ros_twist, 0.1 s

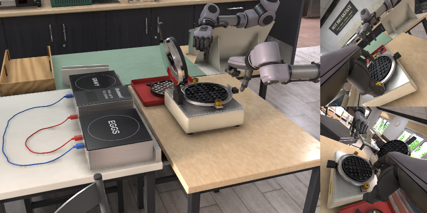R 429 -169 217, 15 26 -95, 53 79 30, 46, tips 15 5 124, 24 88 126, 5 44 74, -11 40 66, -27 38 59. L 417 124 215, 10 -29 -95, -10 95 -30, 46, tips 15 -5 124, 24 -88 126, 5 -43 74, -11 -40 66, -27 -38 59. Base. Camera 1026 1271 747, -23 -86 -45, -96 26 0

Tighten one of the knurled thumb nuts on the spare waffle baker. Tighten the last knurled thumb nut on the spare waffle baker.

right_twist: {linear: {x: -0.062, y: -0.032, z: 0.059}, angular: {x: 0.26, y: -0.21, z: 0.29}}
right_gripper: {position: 0.048}
right_thumb: {thumb_x: -0.001, thumb_y: -0.014, thumb_z: 0.000}
right_index: {index_x: 0.000, index_y: 0.000, index_z: 0.000}
right_middle: {middle_x: 0.000, middle_y: 0.000, middle_z: 0.000}
right_ring: {ring_x: 0.000, ring_y: 0.000, ring_z: 0.000}
right_little: {little_x: 0.000, little_y: 0.000, little_z: 0.000}
left_twist: {linear: {x: -0.063, y: 0.033, z: 0.063}, angular: {x: -0.37, y: 0.04, z: 0.87}}
left_gripper: {position: 0.048}
left_thumb: {thumb_x: 0.000, thumb_y: 0.009, thumb_z: 0.000}
left_index: {index_x: 0.000, index_y: 0.000, index_z: 0.000}
left_middle: {middle_x: 0.000, middle_y: 0.000, middle_z: 0.000}
left_ring: {ring_x: 0.000, ring_y: 0.000, ring_z: 0.000}
left_little: {little_x: 0.000, little_y: 0.000, little_z: 0.000}
cmd_vel: {linear: {x: 0.000, y: 0.000}, angular: {z: 0.00}}
